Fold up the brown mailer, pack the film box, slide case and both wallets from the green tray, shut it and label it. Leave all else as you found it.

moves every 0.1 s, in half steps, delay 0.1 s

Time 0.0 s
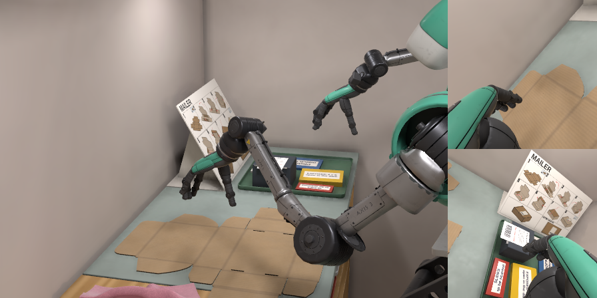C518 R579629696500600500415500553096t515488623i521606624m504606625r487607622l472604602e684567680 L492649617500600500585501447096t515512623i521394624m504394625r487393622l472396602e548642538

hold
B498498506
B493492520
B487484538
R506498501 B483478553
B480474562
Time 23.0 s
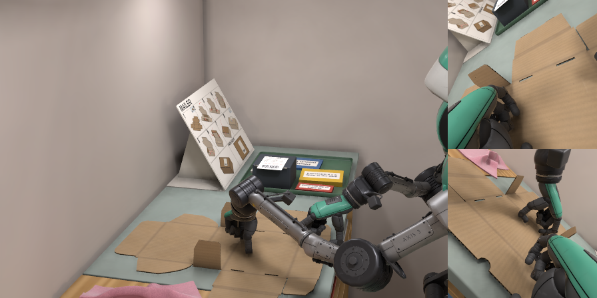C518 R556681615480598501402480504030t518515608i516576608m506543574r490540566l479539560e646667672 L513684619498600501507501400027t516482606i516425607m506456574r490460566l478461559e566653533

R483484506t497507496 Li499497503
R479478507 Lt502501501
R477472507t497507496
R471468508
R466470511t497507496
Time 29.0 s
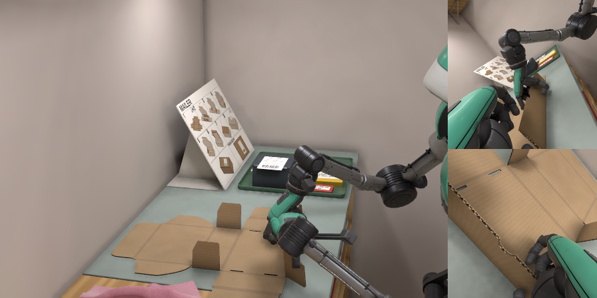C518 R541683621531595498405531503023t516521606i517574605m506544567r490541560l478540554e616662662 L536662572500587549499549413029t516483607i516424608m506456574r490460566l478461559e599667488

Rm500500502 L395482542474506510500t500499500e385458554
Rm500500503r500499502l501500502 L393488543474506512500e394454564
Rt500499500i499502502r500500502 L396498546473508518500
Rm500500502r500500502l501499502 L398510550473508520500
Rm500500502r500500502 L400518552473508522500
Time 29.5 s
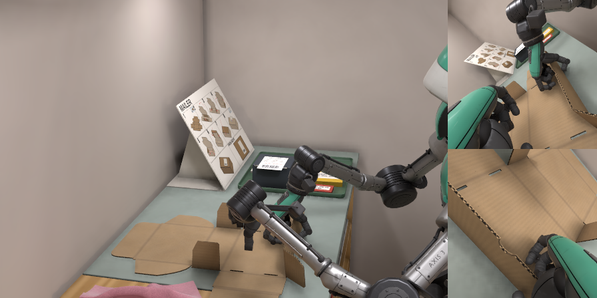C518 R541683621531595498405531503025t516519607i517575605m506544570r490541562l479540556e616662662 L511659581492595529488528405027t516482607i516424608m506456574r490460566l478461559e573656501

L400522552473510522500
Rl500500501 L400522552473510522500
Rm500500501 L404526551475510523500
L432552535481506518500
L465578519
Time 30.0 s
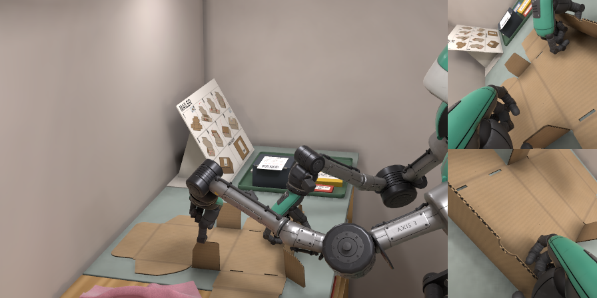C518 R541683621531595498405531503026t516518607i517575605m506543572r490541564l479539558e616662662 L485666593476597507476501403027t516482607i516424608m506456574r490460566l478461559e556638525

Rm500500499 L487566506497500504500
Rl500500499
hold
Rr500500499 L498504502
Lt501497500i501503500
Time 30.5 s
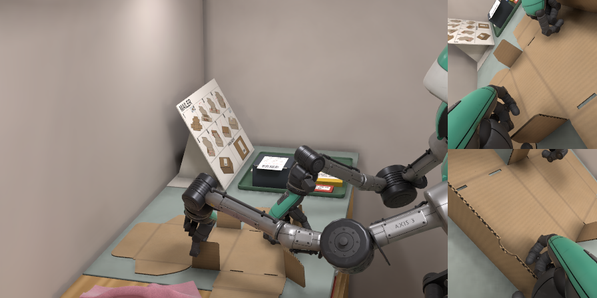C518 R541683621531595498405531504026t516518607i517575605m506543571r490541564l479539557e616662662 L484673594475597506476500403027t516482607i516424608m506456574r490460566l478461559e557639526

Lt501495500i501505500
Rm500500499 L496504499
L496504499i500505500
L496504499500498500500i500505500
L496504499t500499500i500505500
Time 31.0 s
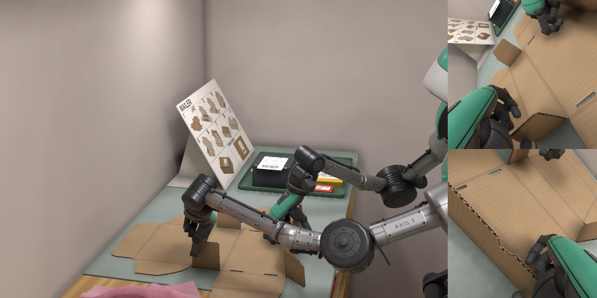C518 R541683621531595498405531504026t516518607i517575605m506544570r490541563l479539557e616662662 L483674594474596506477500403019t517477607i517431608m506456574r490460566l478461559e557639526

Lt501497500i501505500
L496504499t501496500i501505500
L496504499498498500500t501496500i501505500
Lt500496500i500505500
L496504499t500496500i500505500
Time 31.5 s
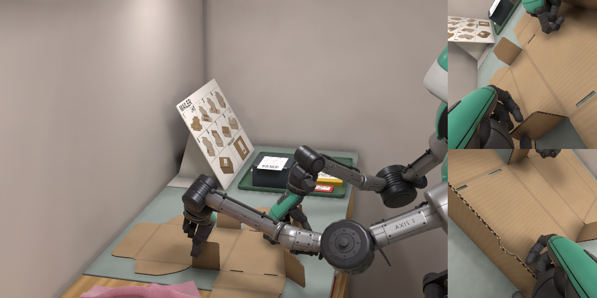C518 R541683621531595498405531504026t516518607i517575605m506543570r490541563l479539557e616662662 L483674593474596505478499402011t518473607i518438608m506456574r490460566l478461559e557640526

Lt500496499i500505500
L496504499500498500500t500496499i501505500
L496504499t500496500i501505500
L498504500t500496500i501505500
L507496497502500500500t500499499i500502499
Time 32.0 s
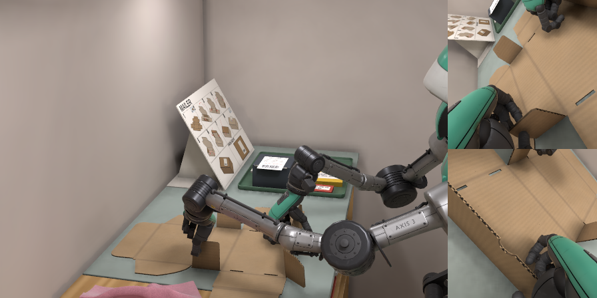C518 R541683621531595498405531504026t516518607i517575605m506543570r490541563l479539557e616662662 L483674593474596505479499402001t517467607i519446608m506456574r490460566l478461559e557640525

L517488496502500502500t501493496i501506495m500500498r500500498l501500498
L527484494501500506500t502485491i502512490m500500497r500500497
L533482493501500506500t503480488i504515488m500500497r500500497l501500497
L540486490501500506500i503513490m500500497r500500497
Rm500500501 L546490490501500506500t503479487i503516489m500500497r500500497l501500498
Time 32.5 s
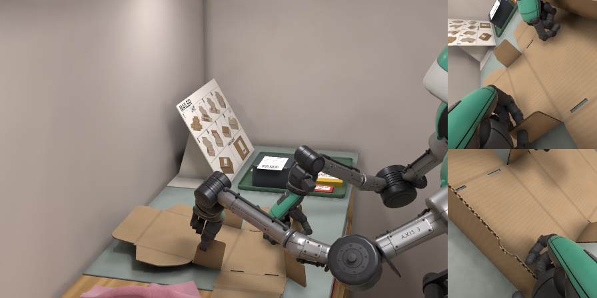C518 R541683621531595498405531503025t516519607i517574605m506543570r490541563l479539557e616662662 L489670591470595506479500402000t517465606i520450605m506455572r490460563l479461557e559644519

Rr500500501 L550494491501500506500t504478486i504517488m500500497r500500497l500500498
Ri499504502l500500501 L552504491501500506500m500500497r500500497l500500498
Rm500500501 L550514489501500506500t505478485m500500497l500500498
L548524489501502504500i504517486m500500497r500499497l500499498
Rm500500501r500500501 L544532490501502504500
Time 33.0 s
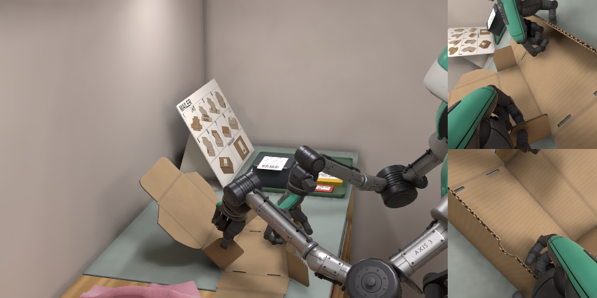C518 R541683620531595498405531503025t516519607i517574605m506543572r490541564l478539558e616662662 L500668588462592508480500402000t516464606i519450607m506454568r491460559l479460553e566651509

L538538491499500504500i504518485m500500497l500499498
L527540494499500504500r499499499
L519542497500500502500
L507542497t503479487m500501498r499499499l500499499
Ri499502502 L498542498
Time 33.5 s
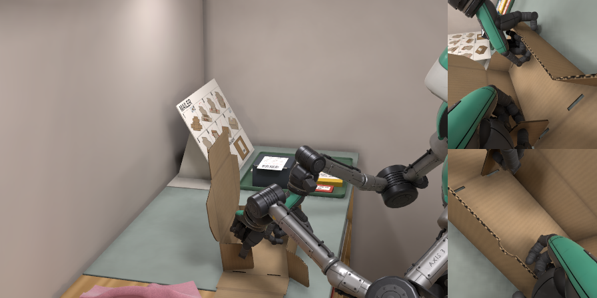C518 R542683620531595498405531503026t516519607i517575605m506543572r490541565l478539558e616662662 L509674586458590509479500402000t518464606i520450607m506454564r490458557l478459551e573656501

Rt501501499m500500499r500500499 L490536499
Rt501502499i500500502m500500498r500500498l501500499 L486528500
Ri500499502m500500497r500500497l501501498
Rt500502500i500498502m500500497l501501498
R502522502501500490500m500500497r500500497l500500498 Li504518487r500499500
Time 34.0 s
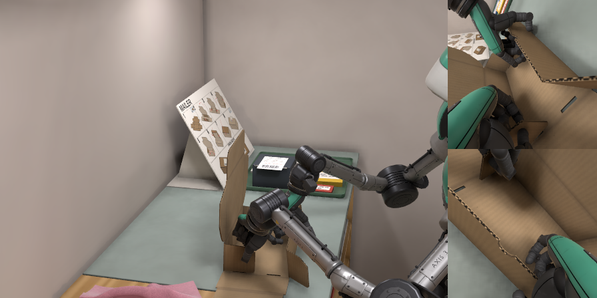C518 R542683620531595498405531503024t516520606i517575605m506544570r490541562l479540556e616662662 L510675586457590509479500402000t518464605i520450606m506455563r490458556l478458551e575657500

R504504503m500500497l500500498
R506486501501500492500i499499502r499501497l500500498
R504476501501498508500t500499500i499500501m500501499l500501499e506494513
R500474498500496526500t500497501i500502501m500500506r500499505l500499504e525500524
R500480498501496535500m500500506l500499505
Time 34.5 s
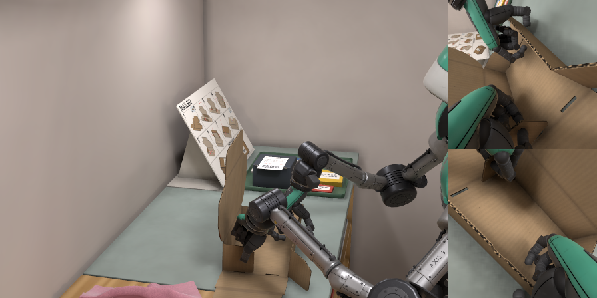C518 R543679621527596499404527503024t516520606i516574607m506544567r490541559l479540554e616662663 L509675586458590509479500402000t518464605i520450606m506455563r490457556l478458551e574657500

R498482498499496536500m500500506
R496482499499496538500m500500503r500500502
R498484500501496538500r500500502l501500501
R500486500501496538500
R501488504499494536500
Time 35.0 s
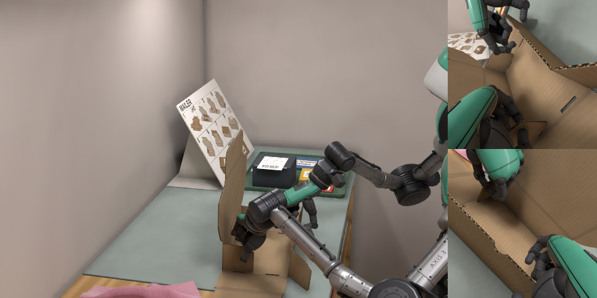C518 R542674620493600500400493499027t516518607i516576608m506543574r490540566l479539559e627664669 L509675586458590509479500402000t518464605i520450606m506455563r490457556l478458551e574657500

R508494529499484522500
R516502559501472506500
R521506576500466498500
R525506578499466496500
R525506578499466494500
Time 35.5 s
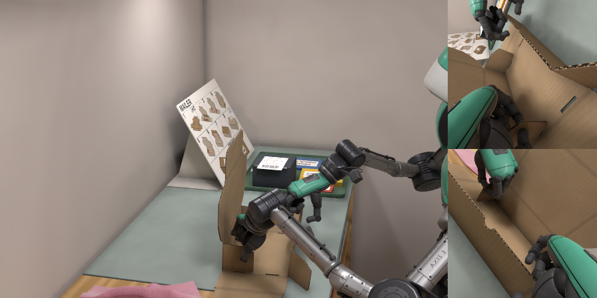C518 R546673631481598497404481480027t516518607i516576608m506544574r490540566l479539559e643659682 L509675586458590509479500402000t518464605i520450606m506455563r490457556l478458551e574657500

R518506573501466494500
R491502551501468496500
R464500525498472500500
R457498504498474500500
R468500497500476500500
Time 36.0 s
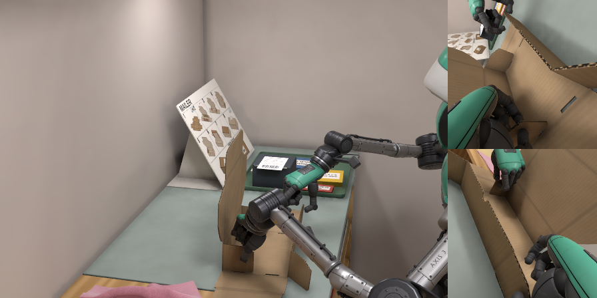C518 R546673644485598492413483454027t516518607i516576608m506544574r490540566l479539559e649647692 L509675586458590509479500402000t518464605i520450606m506455563r490457556l478458551e574657500

R476500497500476500500
R480502497500478500500t500501499
R480502495500478498500
R481502493500478498500
R481502491500480500500
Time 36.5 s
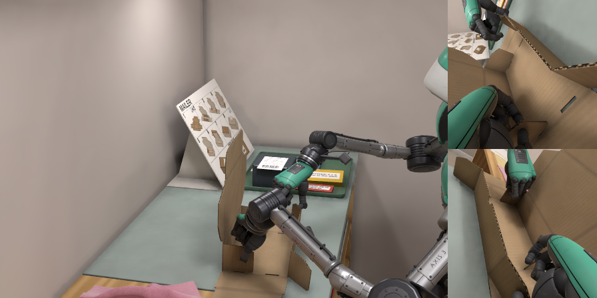C518 R541672643487599490424483437027t517518606i516576608m506544574r490540566l479539559e642648690 L509675586457590509479500402000t518464605i520450606m506455563r490457556l478458551e574657500

R481502491500480500500
R481502489500480500500
R483502490500480498500t499500500
R489504492500488498500
hold
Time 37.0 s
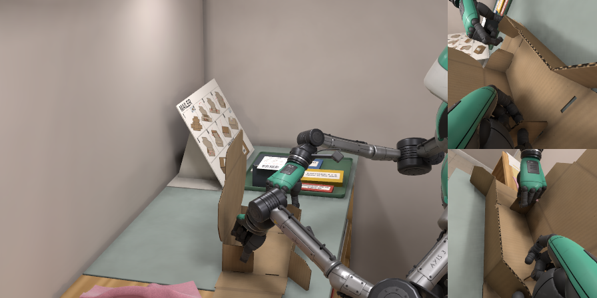C518 R538672640489599488436483425027t516518606i516576608m506544574r490540566l479539559e634649688 L509675586458590509479500402000t518464605i520450606m506455563r490457556l478458551e574657500

Rt500501500
R496502499498500500500
hold
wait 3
R494504501
R490506501
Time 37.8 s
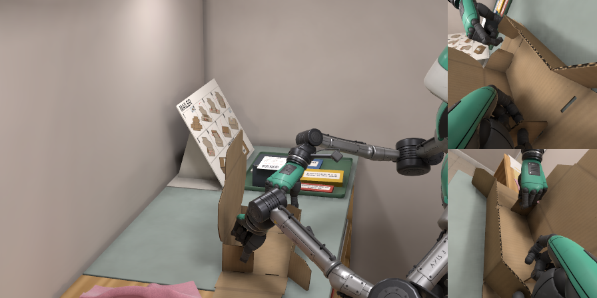C518 R538672640489598487437483425027t516518607i516576608m506544574r490540566l479539559e634649687 L509675586458590509479500402000t518464605i520450606m506455563r490457556l478458551e574657500

hold
hold
hold
R491504495500492500500
R485504490500482500500t500499500
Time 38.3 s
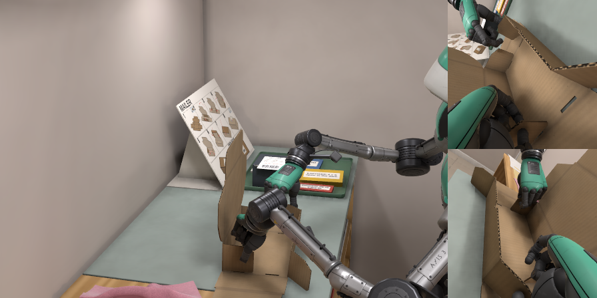C518 R537673640489598487437483425026t516518606i516576608m506544574r490540566l479539559e633649687 L509675586457590509479500402000t518464605i520450606m506455563r490457556l478458551e574657500

R480502481500472498500
R479502475500464498500
R482502469500460500500
R486502468500462500500t500501500
R489502464499466496500
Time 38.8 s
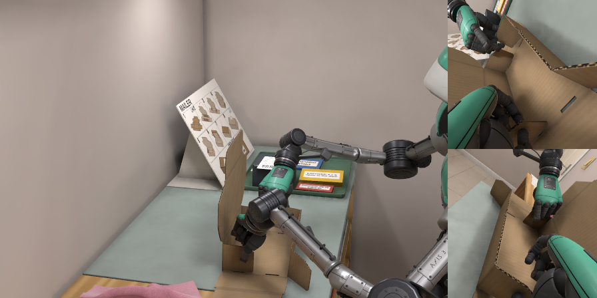C518 R534672634493598484460483410028t516517607i516576608m506544574r490540566l479539559e623649682 L509675586458590509479500402000t518464605i520450606m506455563r490457556l478458551e574657500

R492502460497472490500
R494502459498482488500t499501500
R498504457498492488500
R504504460498496488500
R510504461496498487500t500501499
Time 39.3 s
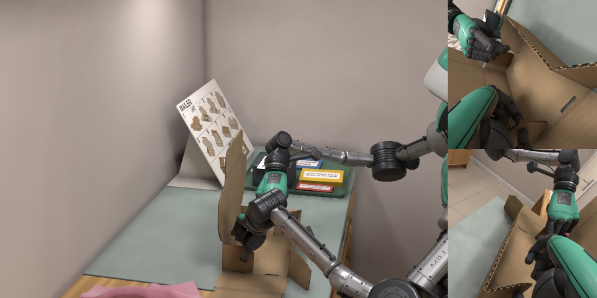C518 R534673623504598482475483405027t516518607i516576608m506544574r490540566l479539559e613649676 L509675586458590509479500402000t518464605i520450606m506455563r490457556l478458551e574657500

R515504466495498489500
R516498472497500490500
R508462485499500494500
R500430500500500500500
R493436531501506510500t501499500e508476527
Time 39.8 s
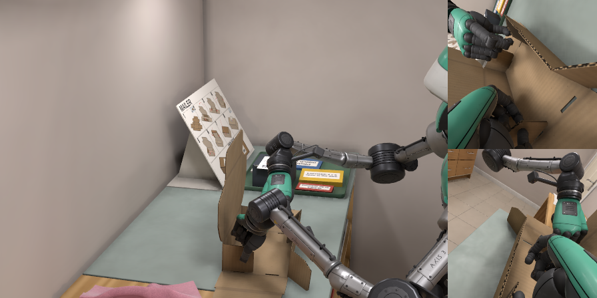C518 R538668617511597480475483405026t516519606i516576608m506544574r490540566l479539559e611649673 L509675586458590509479500402000t518464605i520450606m506455563r490457556l478458551e574657500

R491468561503512521500
R488492581504516529500
R489500587504514529500
R493510594502510516500
R496518598501504506500
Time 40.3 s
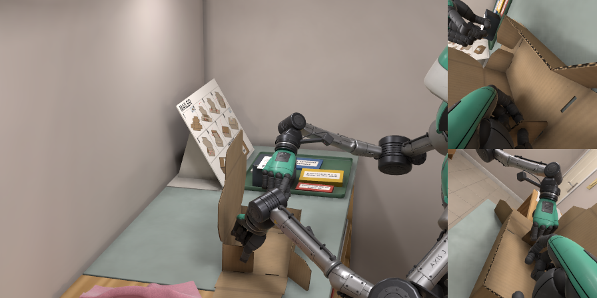C518 R536661633489598483469480407027t516518606i516576608m506544574r490540566l479539559e619646682 L509675586458590509479500402000t518464605i520450606m506455563r490457556l478458551e575657500

R498524601502500500500
R498526601502500498500
R501536595503500496500
R504550585
R507564576504500499500
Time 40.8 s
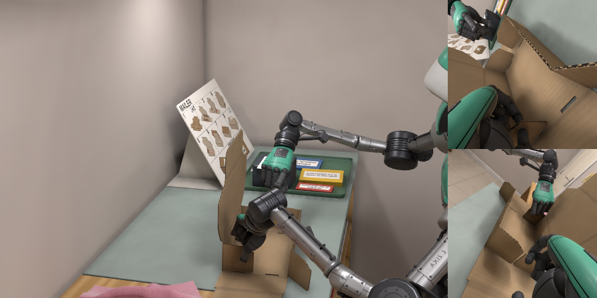C518 R536667658489598484469481407027t516518606i516576608m506544574r490540566l479539559e625644687 L509675586458590509479500402000t518464605i520450606m506455563r490457556l478458551e574657500

R509570566504500499500
R506548541
R502522516
hold
hold
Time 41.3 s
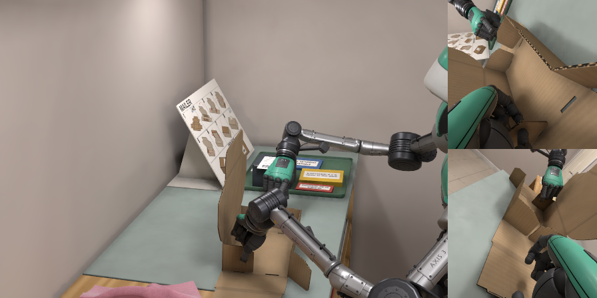C518 R539678669489598485469483407027t516518606i516576608m506544574r490540566l479539559e628645688 L509675586458590509479500402000t518464605i520450606m506455563r490457556l478458551e575657500

R491518507
R488532514
R490534513500498498500
R495526505
R496522501
R496522499
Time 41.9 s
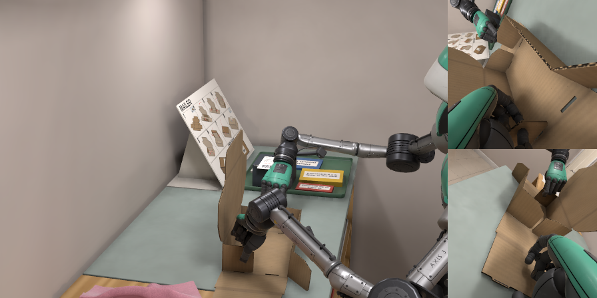C518 R538683671490598485469483406027t516518606i516576608m506544574r490540566l479539559e627646687 L509675586458590509479500402000t518464605i520450606m506455563r490457556l478458551e574657500

R496516499
Rt499499501
hold
hold
R494512489494500501500
R491508480492500501500
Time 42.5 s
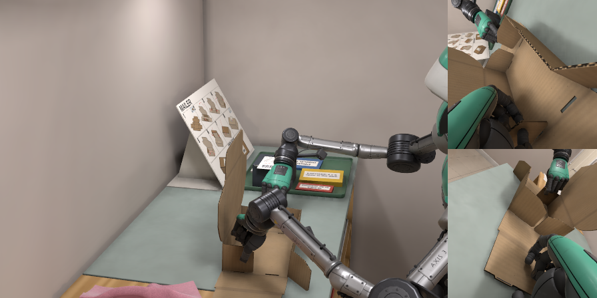C518 R538684672489599487469484406026t517519606i516576608m506544574r490540566l479539559e627646686 L509675586457590509479500402000t518464605i520450606m506455563r490457556l478458551e574657500

R491508477492500501500t499499501
R492508483
R494506485
R494504487t501501500
R494500489e500496502
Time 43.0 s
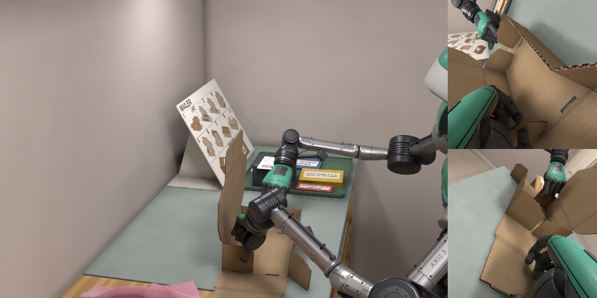C518 R537683669488598484469481407030t515515608i516576608m506544574r490540566l479539559e627647686 L509675586457590509480500402000t518464605i520450606m506455563r490457556l478458551e574657500

R493498491t502503499
R493494491t501504498
R495490491t500505498
R493488491t500506498
R493488491t500506497
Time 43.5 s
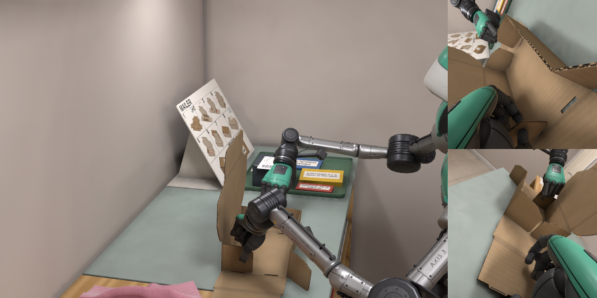C518 R537682668488598483469480407030t517515608i516576608m506544574r490540566l479539559e627646687 L509675586457590509480500402000t518464605i520450606m506455563r490457556l478458551e574657500

R494486489494500501500t500507497
R494484489487500504500t499507497
R494480487481500505500t499506497
R492474483477500507500t498506497
R489472476477498507500
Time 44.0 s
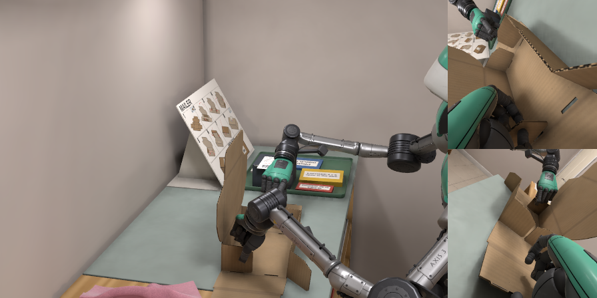C518 R537678668486596477469473409027t517517607i516576608m506544574r490540566l479539559e628646687 L509675586457590509480500402000t518464605i520450606m506455563r490457556l478458551e574657500

R488474470477498507500
R488478468479498505500
R490484468481500505500
R491496477488500502500t499500500
R492504485t499498501
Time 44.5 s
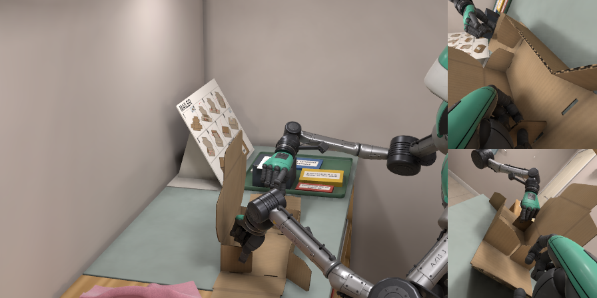C518 R536669663480590461472456415022t516522604i516576608m506544574r490540566l479539559e628648685 L509676586457590509480500402000t517464605i519450607m506455563r490457556l478458551e574657500

R493510491496498499500
Rt499497502
Rt499497502
Rt499496502
L498526502498502498500
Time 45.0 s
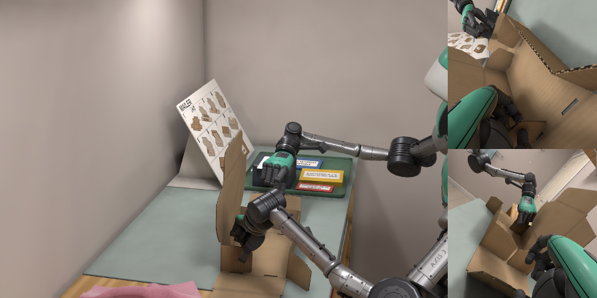C518 R536668662480588458472454416024t516520605i516576608m506544574r490540566l479539559e628649685 L509676586457590509480500402000t517464605i519450607m506455563r490457556l478458551e574657500

R497516508507500495500t499497501
R502520531517500492500
R504536543522500491500
R504554543521500493500t501501500
R502560527517500494500
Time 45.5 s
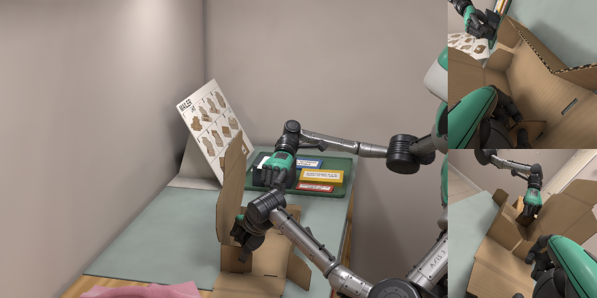C518 R536672667483593467471463412028t515516607i516576608m506544574r490540566l479539559e627647686 L509676586457590509479500402000t517464605i519450607m506455562r490457556l478458551e574657500

R499548508513500496500
R494528483504500499500
R489512462498500502500
R488490456492500503500
R488470460490500503500e498500500
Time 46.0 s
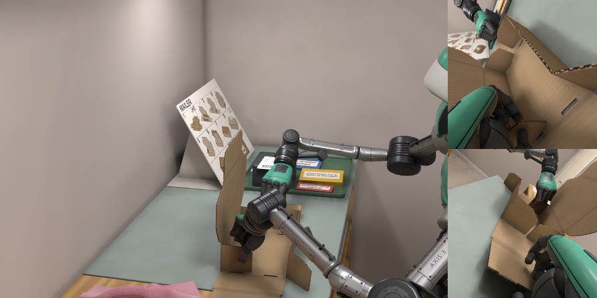C518 R537682667485595474470471409027t516518607i516576608m506544574r490540566l479539559e627648685 L509676586457590509479500402000t517464605i519450607m506455562r490457556l478458551e574657500

R489460466490500503500
R489460466488500502500
R492474475490500503500
R494488487
hold
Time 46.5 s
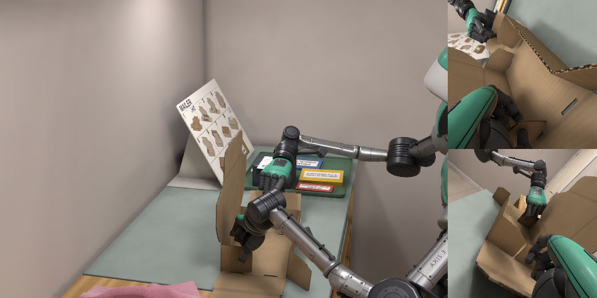C518 R535673658483592466471462412027t516517607i516576608m506544574r490540566l479539559e627649685 L509676586457590509479500402000t517464605i519450607m506455562r490457556l478458551e574657500

Rt501501499
Rt500501499i500499500
Ri500495500
R498504502502500498500
R497504504504500499500i501495500
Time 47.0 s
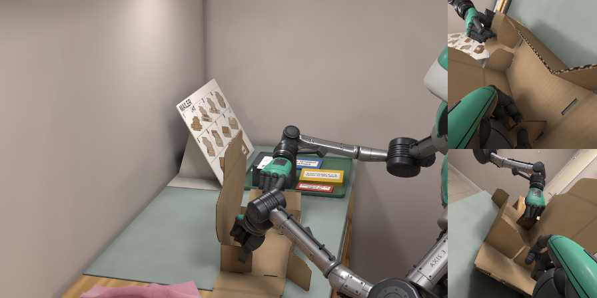C518 R534673658483592465471461412025t516518606i516573608m506544574r490540566l479539559e627649685 L509676586457590509479500402000t517464605i519450607m506455562r490457556l478458551e574657500

R497502504506500499500i501495500
R497502504506500499500i501495500
R497502504505500497500i500495500
R497502504505500497500i500495500
R495502503504500499500i500495500
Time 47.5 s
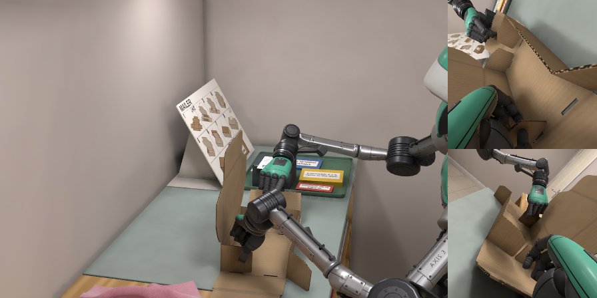C518 R535673659484594469470466411021t516518606i517565608m506543574r490540566l479539559e627648685 L509676586457590509479500402000t517464605i519450607m506455562r490457556l478458551e574657500

R495500503504500499500i501495500
R497500504504500499500i501495500
R497502504505500497500i501495500
R497502504505500497500i500495500
R497502504505500497500i500495500
